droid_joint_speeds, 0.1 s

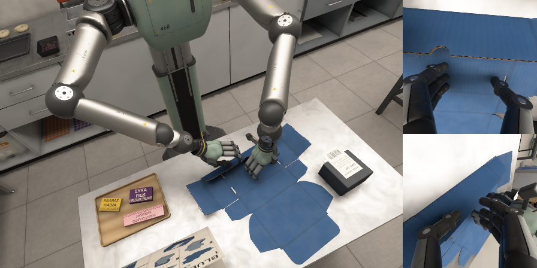R joints 79 39 -115 98 -16 2 66, 551 -19 69, 22 68 -70, 14 69 71, 34, tips 0 -25 144, 23 26 147, 0 26 147, -23 26 147. L joints 80 8 -108 55 -68 3 56, 615 80 20, 1 -1 -100, -11 99 -1, 78, tips 0 49 146, 23 -47 147, 0 -47 147, -23 -47 147. Torso joints 833. Base. Camera 962 -247 867, -58 18 -80, 43 90 -11

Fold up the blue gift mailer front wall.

[0.03, 0.08, -0.01, 0.07, -0.01, 0.10, -0.07, 0.68, 0.000, -0.015, 0.004, 0.000, 0.000, 0.000, 0.000, 0.000, 0.000, 0.000, 0.000, 0.000, 0.00, 0.00, 0.00, 0.00, 0.00, 0.00, 0.00, 0.36, 0.000, 0.000, 0.000, 0.000, 0.000, 0.000, 0.000, 0.000, 0.000, 0.000, 0.000, 0.000, -0.001, 0.000, 0.000, 0.00]
